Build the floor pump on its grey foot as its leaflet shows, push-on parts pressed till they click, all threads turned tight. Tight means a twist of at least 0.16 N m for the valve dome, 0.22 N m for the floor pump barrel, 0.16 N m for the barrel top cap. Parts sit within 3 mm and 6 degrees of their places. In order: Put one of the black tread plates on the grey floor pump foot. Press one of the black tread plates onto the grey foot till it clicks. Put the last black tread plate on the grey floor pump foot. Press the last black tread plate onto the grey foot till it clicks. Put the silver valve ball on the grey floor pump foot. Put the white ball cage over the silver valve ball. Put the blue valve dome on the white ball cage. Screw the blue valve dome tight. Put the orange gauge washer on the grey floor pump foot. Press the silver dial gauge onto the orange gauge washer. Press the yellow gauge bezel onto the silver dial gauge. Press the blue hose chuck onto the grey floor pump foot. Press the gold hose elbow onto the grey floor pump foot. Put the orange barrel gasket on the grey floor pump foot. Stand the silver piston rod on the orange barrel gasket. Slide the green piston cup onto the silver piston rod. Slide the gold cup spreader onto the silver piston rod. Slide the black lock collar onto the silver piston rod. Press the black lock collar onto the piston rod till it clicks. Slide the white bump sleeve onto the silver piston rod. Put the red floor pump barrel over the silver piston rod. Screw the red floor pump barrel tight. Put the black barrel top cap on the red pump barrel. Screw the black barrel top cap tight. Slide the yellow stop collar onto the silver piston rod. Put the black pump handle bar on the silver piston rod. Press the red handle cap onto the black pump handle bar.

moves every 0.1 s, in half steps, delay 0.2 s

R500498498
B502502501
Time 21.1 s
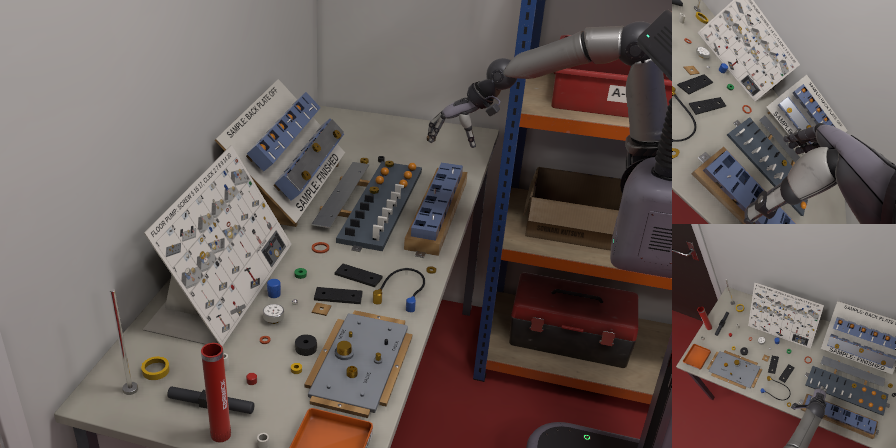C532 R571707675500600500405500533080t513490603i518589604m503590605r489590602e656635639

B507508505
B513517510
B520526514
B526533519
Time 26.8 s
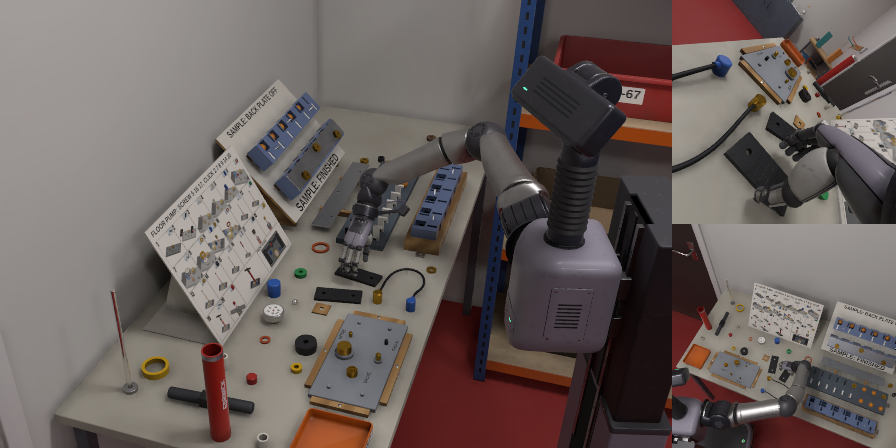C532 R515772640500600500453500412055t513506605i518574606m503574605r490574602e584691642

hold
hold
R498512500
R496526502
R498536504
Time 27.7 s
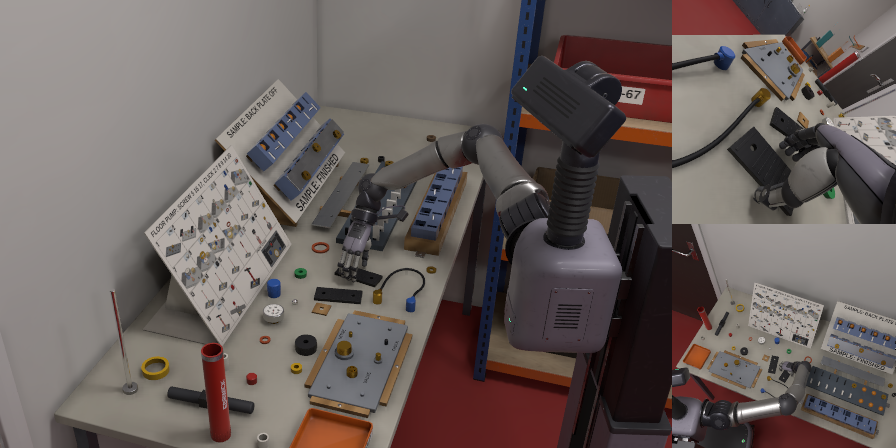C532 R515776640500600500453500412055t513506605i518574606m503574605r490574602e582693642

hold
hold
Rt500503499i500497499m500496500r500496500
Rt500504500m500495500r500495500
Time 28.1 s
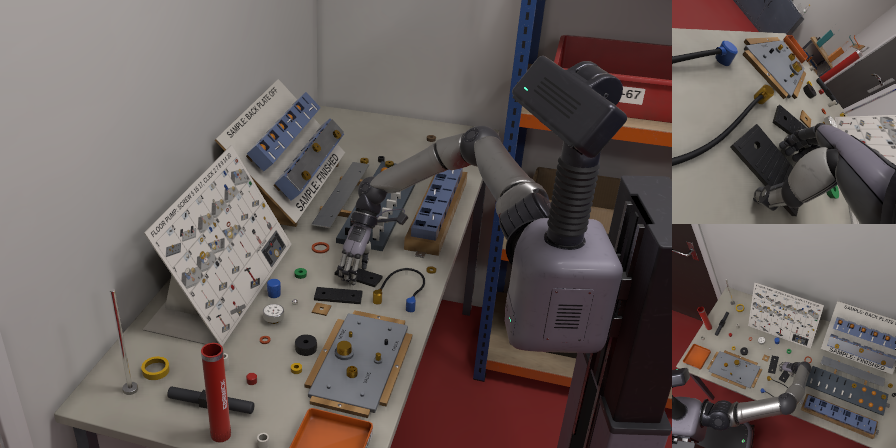C532 R515778640500600500453500412055t513505605i518574606m504573605r490574602e581694641

Rt500505500i500496500r500495500
Rt500505500i500494500m500495500r500495500
Rm500495500r500495500
Rt500505500i500495500m500495500r500495500
Rt500505500i500495500m500495500r500495500
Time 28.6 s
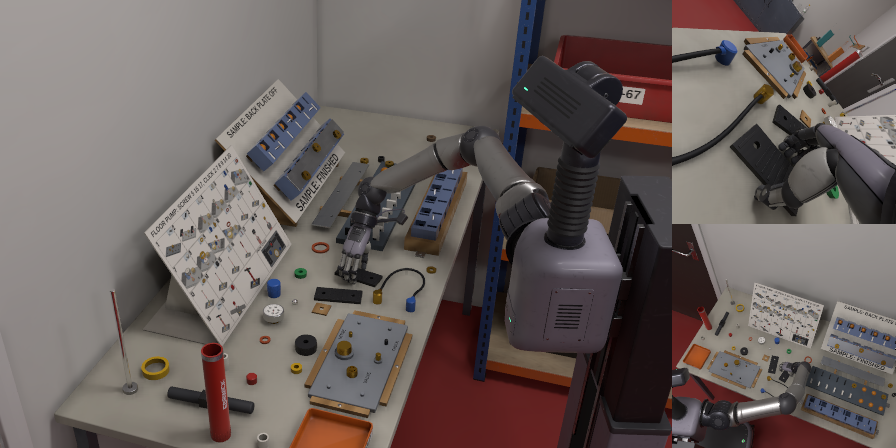C532 R514778640500600500453500412049t513507604i518569605m504569605r490568602e581694641

Rt500505500i500495500m500495500r500495500
Rt500501500i500495500m500496500r500495500
Rm500501500r500500499
Rt500505500i500499500m499500500r500499500
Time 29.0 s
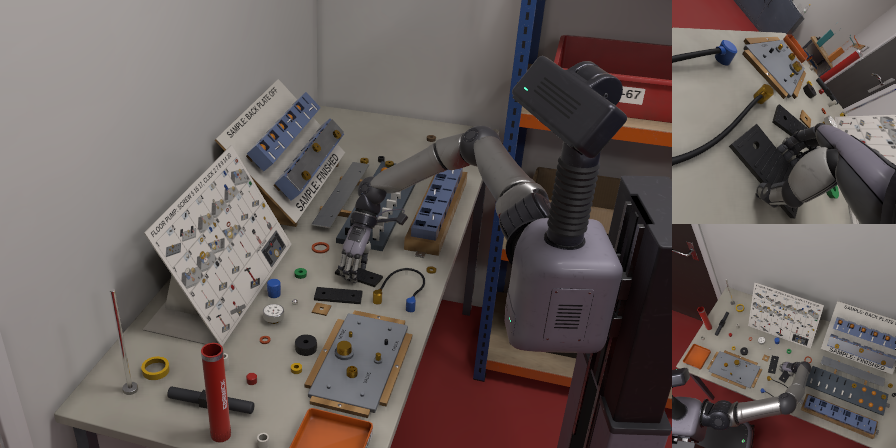C532 R514778640500600500453500412042t513509604i518564605m504564605r490563602e581694641

Rt500512499i500497499m500499499
Rt500517498i500494499m500496499r500498500
Ri500493499r500497499
R502502498t501516498i500492499m500495499
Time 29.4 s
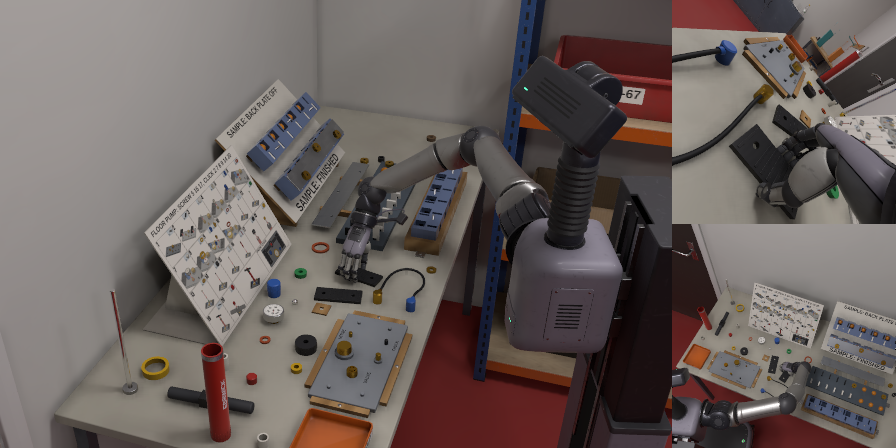C532 R514778640500600500453500412040t513510604i518563605m503563605r489562602e581694641

R502496498
R502490498
R502478498t500516498
R500464498
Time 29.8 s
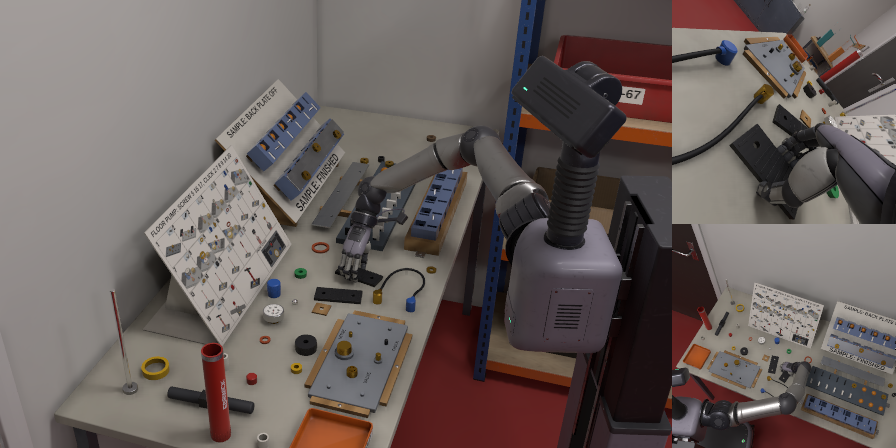C532 R515778640500600500453500412039t513511604i518563605m503563605r489561602e581694641

R500456498
R502452498
R502462498
R502476498
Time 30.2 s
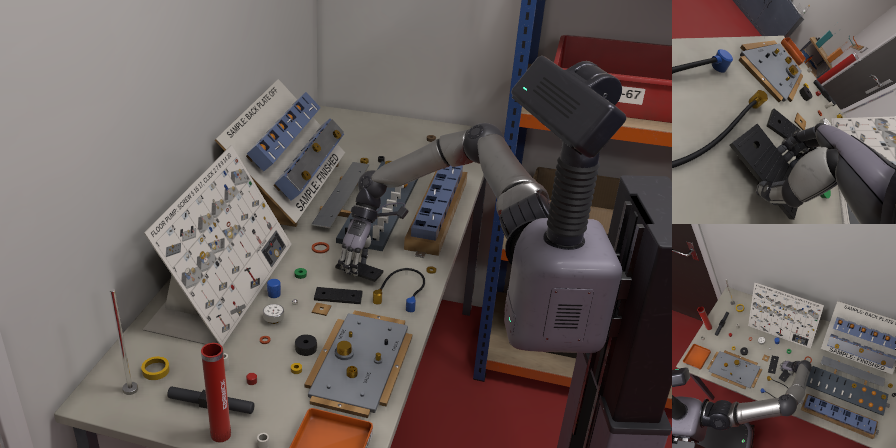C532 R515773640500600500453500412039t513511605i518563605m503563605r489561602e583692642

R500488498
hold
hold
hold
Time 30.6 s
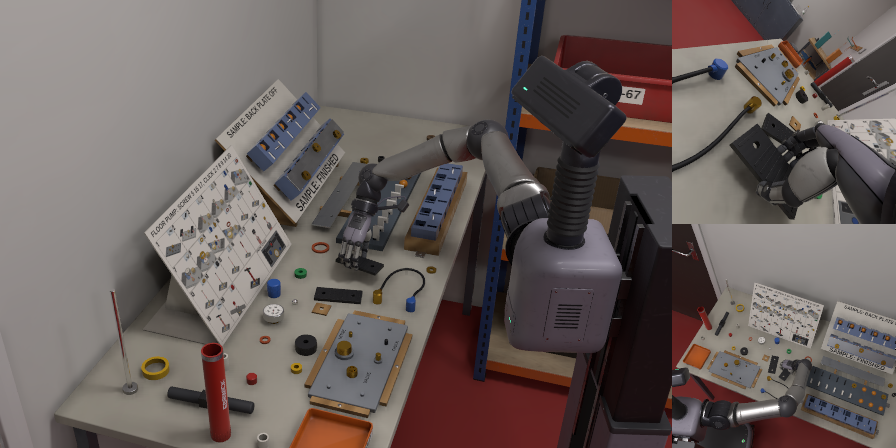C532 R515769640500600500453500412039t513511605i518563605m503563605r489561602e584690642

R505486474500498500500
R509474446500494500500e506466494
R513462411498488500500e497430482
R516458385498484498500e484408469
R519466367498482498500e476410465
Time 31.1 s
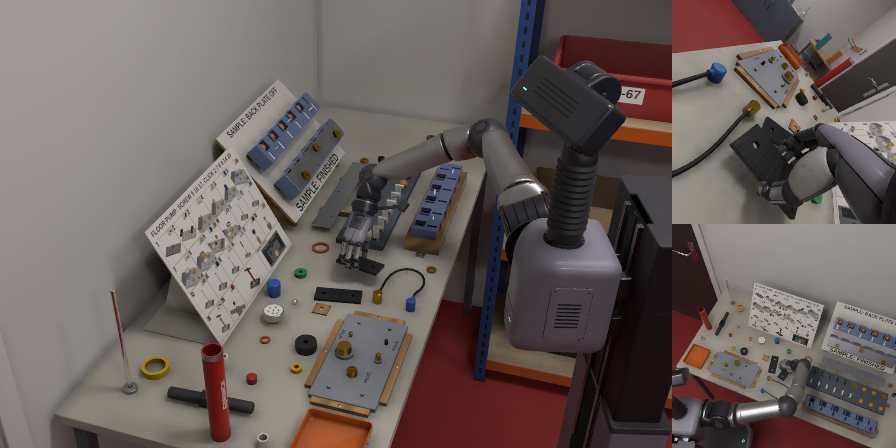C532 R515768639500600500453500412039t513511605i518563605m503563605r489561602e585688641

R522478359498482498500e478430469
R522494353498482498500e475454475
R522508353496482498500t498516498e469474480
R522522359496482498500
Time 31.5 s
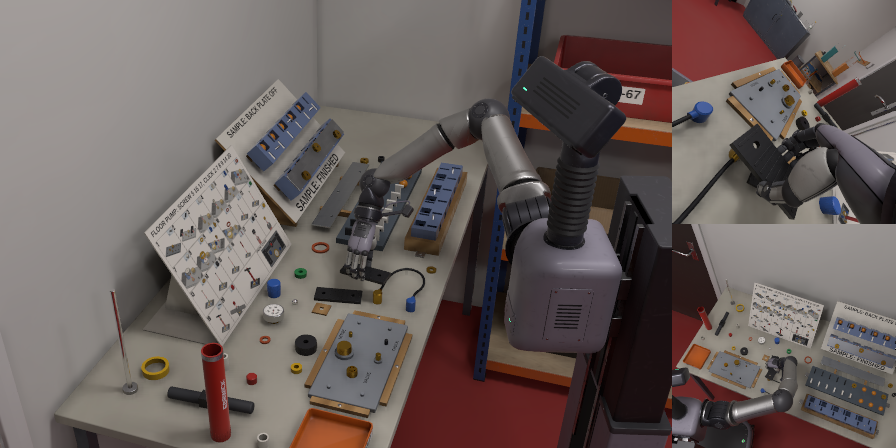C532 R517763621500600499461499408039t513511605i518563605m503563605r489561602e582674636

R519532373496484500500
R515544407498488500500
R509550442
R506540472
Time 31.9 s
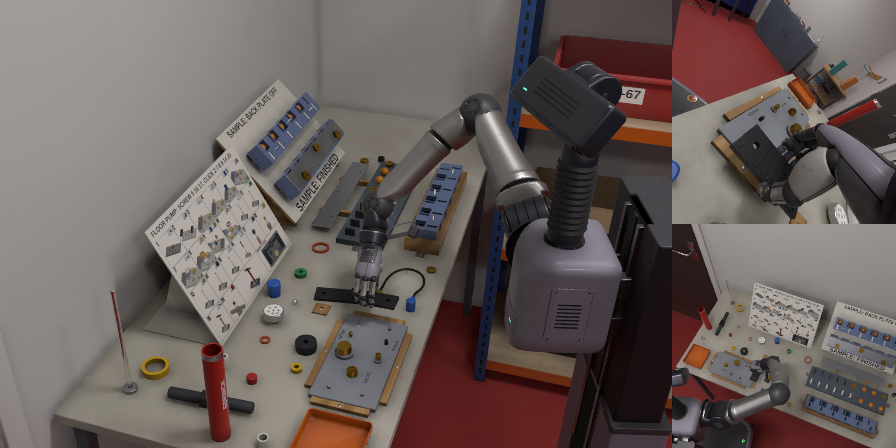C532 R521765596502600498471499404039t512511605i518563605m503563605r489562602e576671633

R503524486
R500510494t501516498
hold
hold
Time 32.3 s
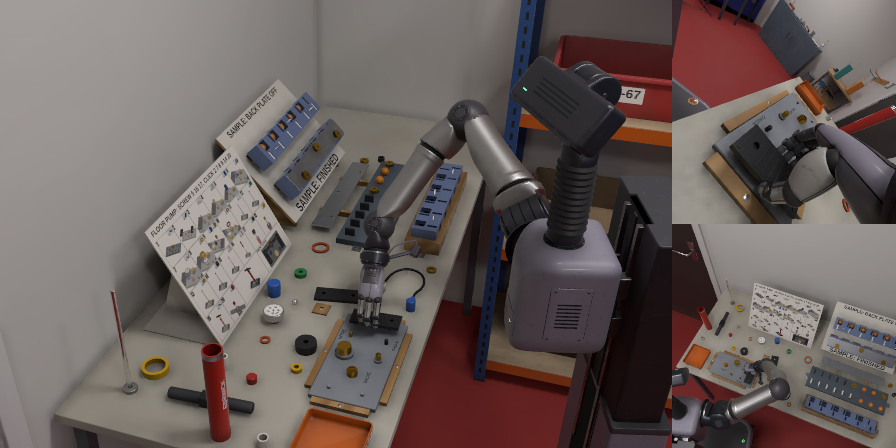C532 R522772589502600498474498403039t512511605i518563605m503563605r489562602e571675633

hold
R496500498500502500500
R494502498
R494502498500504500500
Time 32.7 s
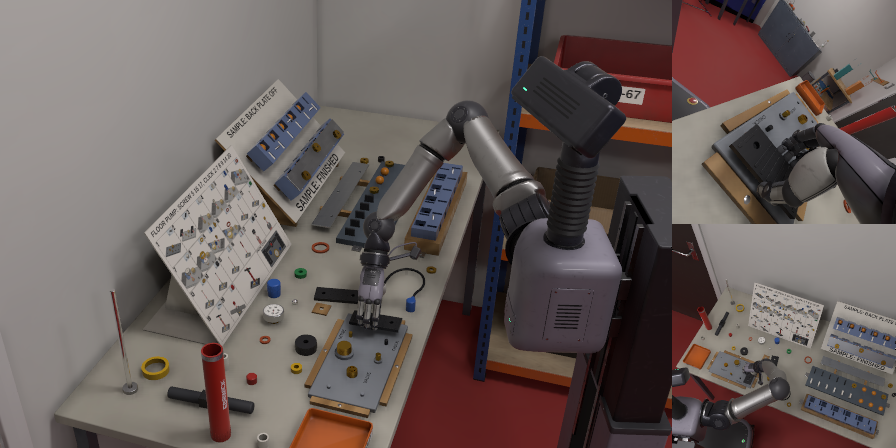C532 R522772589502600498474498403039t512511605i518563605m503563605r489562602e571675633

R498502498
R500506498
R500508498
R500510498
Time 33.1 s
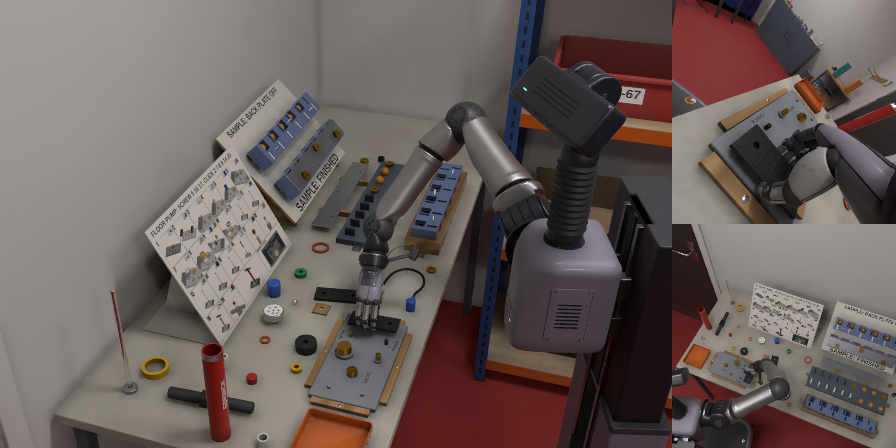C532 R521773588502600497473498404039t513511605i518563605m503563605r489562602e570676633

R500508498
R500506498
R500504498
hold
